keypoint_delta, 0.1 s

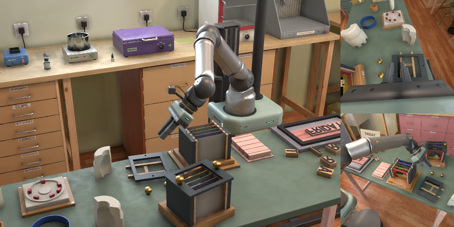R -35 761 1399, -67 72 -20, -28 1 96, 16. Base. Camera 934, 0 44 90, 100 1 0

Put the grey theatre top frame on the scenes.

R470529473504506504505506505
